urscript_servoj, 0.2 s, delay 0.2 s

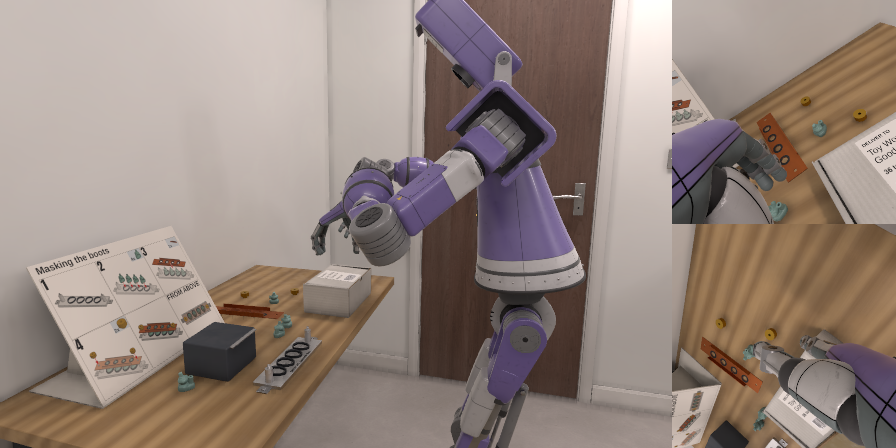R joints 34 62 -27 95 115 -63 97, 453 -215 277, 15 99 3, 26 -1 -97, 49, tips 69 87 87, 34 146 93, 6 156 99, -23 148 93. L joints 53 38 -58 129 31 -97 69, 387 76 204, -7 -7 -100, -100 1 6, 80, tips 15 0 124, 20 -95 126, 4 -95 125, -12 -95 122. Torso joints 536. Base. Camera -20 1244 511, 33 -93 -19, -94 -33 -1
servoj([0.5960, 1.0891, -0.4708, 1.6623, 1.9988, -1.1023, 1.7005]) # right
rq_move(125) # right
set_thumb([0.069, 0.087, 0.087]) # right
set_index([0.034, 0.146, 0.093]) # right
set_middle([0.006, 0.156, 0.099]) # right
set_ring([-0.023, 0.148, 0.093]) # right
servoj([0.9204, 0.6615, -1.0070, 2.2498, 0.5421, -1.6848, 1.1997]) # left
rq_move(42) # left
set_thumb([0.015, 0.000, 0.124]) # left
set_index([0.020, -0.095, 0.126]) # left
set_middle([0.004, -0.095, 0.125]) # left
set_ring([-0.012, -0.095, 0.122]) # left
set_torso([0.536])
set_base([0.000, 0.000, 0.0000])

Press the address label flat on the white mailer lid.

halt
